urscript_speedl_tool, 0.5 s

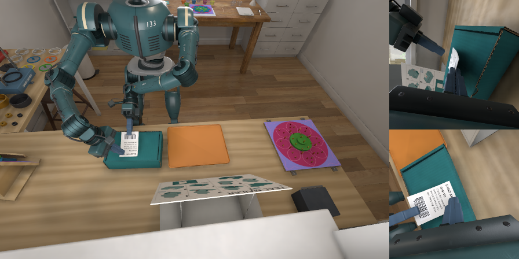R -267 657 355, 42 91 6, -12 12 -98, 0. L -256 664 458, 6 42 -91, -3 91 42, 0. Base. Camera 774, 5 80 59, 100 -6 0

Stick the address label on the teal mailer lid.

speedl(in_tool([0.012, -0.006, 0.068, 0.00, 0.00, 0.00]), a=5) # right
rq_move(255) # right
speedl(in_tool([0.000, 0.039, 0.008, 0.00, 0.00, 0.00]), a=5) # left
rq_move(255) # left
set_base([0.000, 0.000, 0.000])
